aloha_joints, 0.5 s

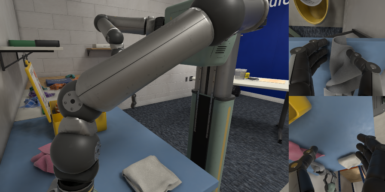R joints 98 38 -114 129 -59 -11 18, 401 -98 156, 7 20 -98, -93 36 1, 89, tips 0 -54 145, 23 53 147, 0 53 147, -23 53 147. L joints 83 25 -125 49 -50 14 -56, 678 322 21, 11 1 -99, 99 0 11, 42, tips 0 31 145, 23 -29 147, 0 -29 146, -23 -30 146. Torso joints 771. Base. Camera 676 580 412, -49 -83 -28, -86 51 1
[1.449, 0.436, -2.183, 0.862, -0.874, 0.252, -0.981, 0.34, 0.000, 0.031, 0.145, 0.023, -0.029, 0.147, 0.000, -0.029, 0.146, -0.023, -0.030, 0.146, 1.708, 0.663, -1.987, 2.248, -1.031, -0.188, 0.311, 0.71, 0.000, -0.054, 0.145, 0.023, 0.053, 0.147, 0.000, 0.053, 0.147, -0.023, 0.053, 0.147, 0.771, 0.000, 0.000, 0.000]

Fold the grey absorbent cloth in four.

[1.446, 0.436, -2.182, 0.864, -0.868, 0.245, -0.978, 0.20, 0.000, 0.022, 0.145, 0.023, -0.020, 0.147, 0.000, -0.021, 0.146, -0.023, -0.024, 0.146, 1.709, 0.663, -1.987, 2.248, -1.032, -0.187, 0.312, 0.71, 0.000, -0.054, 0.145, 0.023, 0.053, 0.147, 0.000, 0.053, 0.147, -0.023, 0.053, 0.146, 0.771, 0.000, 0.000, 0.000]
